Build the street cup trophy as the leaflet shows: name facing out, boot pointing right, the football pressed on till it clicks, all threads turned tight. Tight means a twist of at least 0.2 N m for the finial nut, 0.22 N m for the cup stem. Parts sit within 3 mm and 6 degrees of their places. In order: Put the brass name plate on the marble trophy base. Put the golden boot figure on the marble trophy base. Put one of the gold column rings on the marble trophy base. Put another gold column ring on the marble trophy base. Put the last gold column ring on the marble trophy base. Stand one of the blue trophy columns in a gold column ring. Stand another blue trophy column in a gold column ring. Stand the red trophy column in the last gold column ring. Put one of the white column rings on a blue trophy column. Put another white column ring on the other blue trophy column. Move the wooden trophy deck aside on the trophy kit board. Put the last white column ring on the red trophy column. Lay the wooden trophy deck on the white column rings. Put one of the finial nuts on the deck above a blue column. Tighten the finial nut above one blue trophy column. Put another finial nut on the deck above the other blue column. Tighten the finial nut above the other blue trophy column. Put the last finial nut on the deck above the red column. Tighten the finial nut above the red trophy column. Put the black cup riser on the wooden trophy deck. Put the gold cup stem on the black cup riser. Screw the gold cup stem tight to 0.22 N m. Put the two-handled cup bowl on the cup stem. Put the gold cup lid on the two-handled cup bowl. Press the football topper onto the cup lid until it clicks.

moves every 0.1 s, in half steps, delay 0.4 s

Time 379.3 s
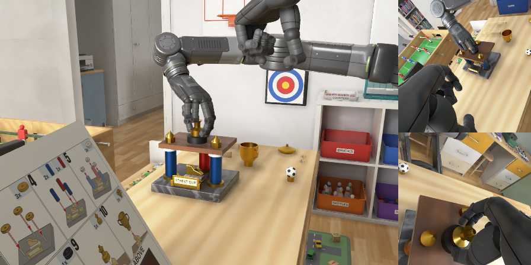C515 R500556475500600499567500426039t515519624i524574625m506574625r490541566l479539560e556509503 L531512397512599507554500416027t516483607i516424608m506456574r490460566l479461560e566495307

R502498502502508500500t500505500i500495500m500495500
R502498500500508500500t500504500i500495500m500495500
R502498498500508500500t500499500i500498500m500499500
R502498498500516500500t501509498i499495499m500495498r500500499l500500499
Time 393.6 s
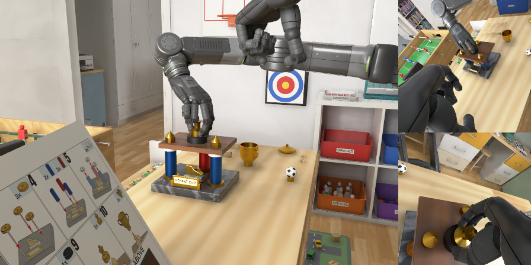C515 R500557475500600501559500419032t515521624i524567625m506568626r490540566l479539560e557510505 L531512397512599507554500416027t516483607i516424608m506456574r490460566l479461560e566496307

R500496500500614502500t502516495i499492497m500490496r500500497l501501497
R500496498500614502500t502518495i499490497m499489496r500500497e578482564
R500496500500608502500t502520494i498489497m499487495r500500497l500500498
R500494500500600502500t502523493i498488497m499487495r500500497l500500498e550468532
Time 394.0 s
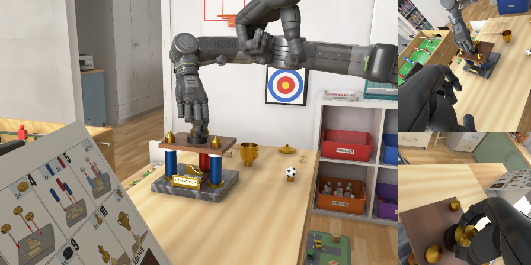C515 R500557476500600501504501400027t515526624i524568625m507569625r490540563l479539557e569509521 L531512397512599507554500416027t516483607i516424608m506456574r490460566l479461560e566496307

R500496500500594502500l500500498
R500496500500590502500r500501497l500501498
R500496502500588502500e511466498
R500496502500586502500
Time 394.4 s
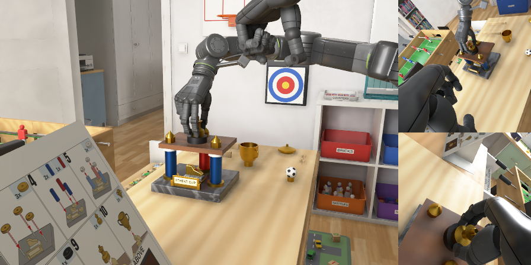C515 R500557475501600501437502422026t515526624i524567625m506568625r490540560l479540554e582506531 L531512397512599507554500416027t516483607i516424608m506456574r490460566l479461560e566496307

R500496502502586502500r499501499l500501499e484464480
R502496502502592500500
R502496502502602500500
R502496502502610500500t501523492r500502499e441466442
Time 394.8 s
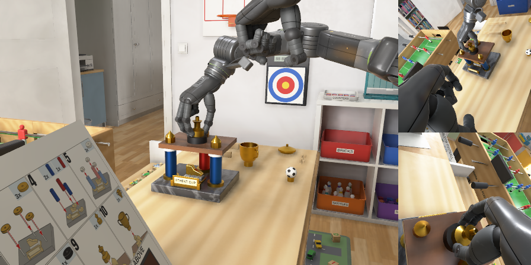C515 R500557475501600500405501469026t515526624i524567625m506568625r491541557l479541552e585499531 L531512397512599507554500416027t516483607i516424608m506456574r490460566l479461560e566496307

R502496502502614500500
R501494504502614500500e430470419
R503494505502614500500
R503494505502616500500e435490414
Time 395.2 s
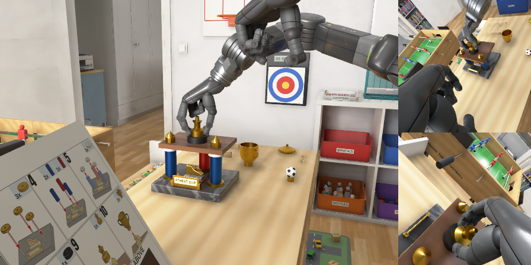C515 R500557475500600500406500533026t516526624i524567625m506568625r490542556l478541551e577494524 L531512397512599507554500416027t516483607i516424608m506456574r490460566l479461560e566496307

R503496503502614500500
R505494503502594500500
R506494501500556500500t500525492i499491497m500490496
hold
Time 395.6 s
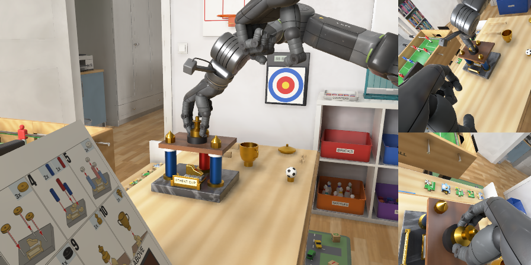C515 R499557475500600500454500589026t516525624i524566625m506567625r490543556l478541551e564490509 L531512397512599507554500416027t516483607i516424608m506456574r490460566l479461560e566495307

hold
hold
R506494501500498498500t501520495i498492498m500491497
R506494501500494498500t500508498i499497499m500497499
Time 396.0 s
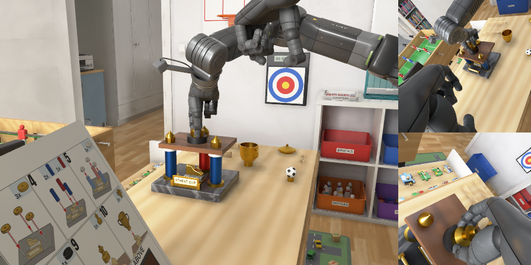C515 R499557475499600501496499600026t515525624i524566625m506567625r490543556l478541551e559491501 L531512397512599507554500416027t516483607i516424608m506456574r490460566l479461560e566496307

R506494501500492498500t500499500i500501500m500501500
R506496501498490498500t500499500i500501500
R504496501498478500500t499499500i500502500m500502500e510490510
R504498501498462500500t499499500i500502500m500503500
R502500500500430498500t498497500i500505500m500505500r500499501l500500501
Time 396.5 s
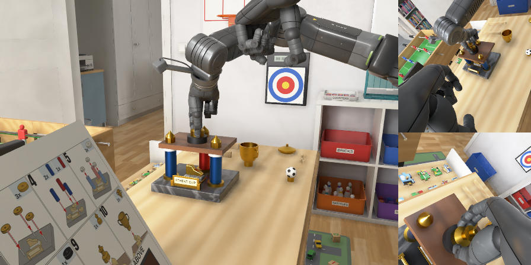C515 R500557475499600501494499600028t515524624i524566625m507567625r490543556l478541551e559491501 L531512397512599507554500416027t516483607i516424608m506456574r490460566l479461560e566496307

R502500500500400498500r500498504l500499503
R502500498500382498500i500504500m500503500r500499503e565506586
R502498498498378500500t501500500r500498506l501498506
R502498498498378500500r500499504l500499504e574522582
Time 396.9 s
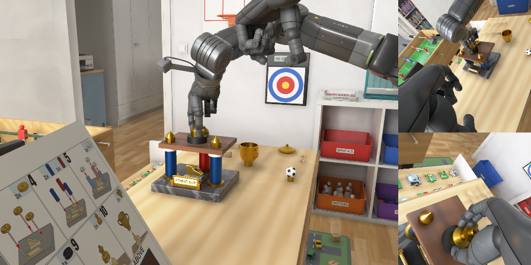C515 R500557476500600501469499595035t515520624i524570625m507571625r490543556l478542551e562490506 L531512397512599507554500416027t516483607i516424608m506456574r490460566l479461560e566496307

R502496498498380500500t500501500r500500504l500500503
R503496497500388500500r500500502l500500502
R503498497500398500500r500500502
R500498498498406500500r500500502
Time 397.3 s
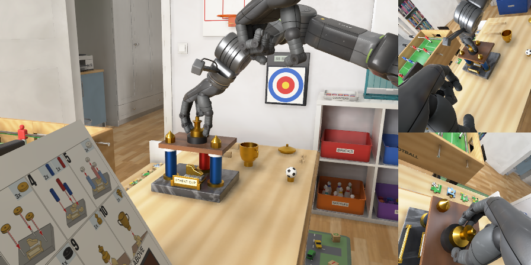C515 R500557476500600501416500554039t515519624i524573625m507574625r490541561l479540556e575493522 L531512397512599507553500416027t516483607i516424608m506456574r490460566l479461560e566496307

R500496498498412500500r500500502l501500501e517522516
R500496498498416502500
R500494498498414502500r500499501e490544500
R500496500500410500500
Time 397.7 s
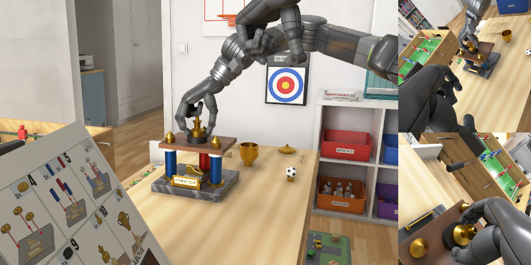C515 R500557476501600502401501483039t515520624i524573625m507574625r490541564l478539558e584499531 L531512397512599507554500416027t516483607i516424608m506456574r490460566l479461560e566496307

R502498500500406500500
R503496497500396500500
R503498495500386500500e425516442
R503498495500380500500
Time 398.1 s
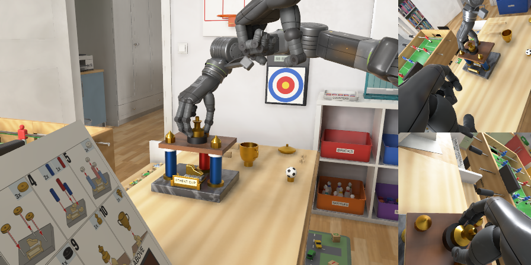C515 R500557476500600500426500433039t515520624i524574625m507574625r490540566l479539559e583505531 L531512397512599507554500416027t516483607i516424608m506456574r490460566l479461560e566496307

R503496497500378500500
R504498499500376500500e407504393
R502498498500382500500
R502496498502418498500
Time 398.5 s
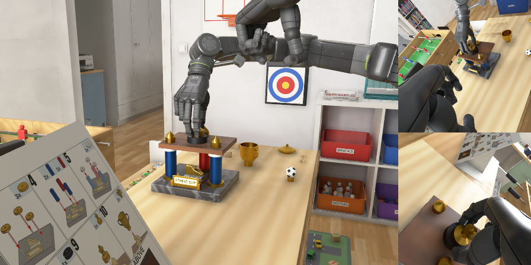C515 R500557476500600501487501401039t515520624i524574625m507574625r490540566l479539559e570509522 L531512397512599507554500416027t516483607i516424608m506456574r490460566l479461560e566495307

R502496498502462498500
R504496501
hold
hold
